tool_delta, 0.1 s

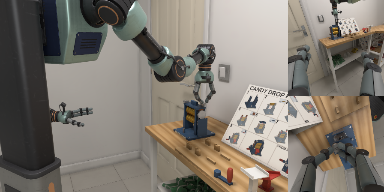R 288 302 1162, 1 100 0, -100 1 -5, 10, tips 0 -14 145, 12 12 146, -12 13 146. L -316 408 1244, 100 2 -9, -10 19 -98, 126, tips 0 75 145, 12 -74 147, -12 -74 147. Base. Camera 1339, 0 23 97, 100 2 0

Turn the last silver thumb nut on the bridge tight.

R501500504500501556501t500500500i500501501m500501501 L500499501500500500500 B500500500
